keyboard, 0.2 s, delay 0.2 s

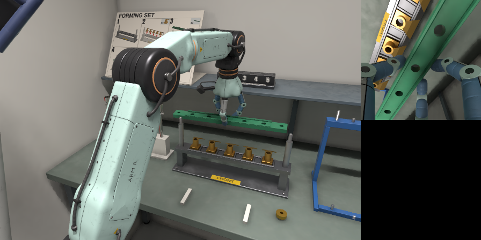R 151 356 778, 5 99 11, 40 -12 91, 38, tips 0 -34 147, 20 13 145, -19 14 145. Base. Camera 558, -1 42 91, 100 3 0

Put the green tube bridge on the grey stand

> d5 r8 s9 k1 x15 index 1 0 1 middle -1 0 0
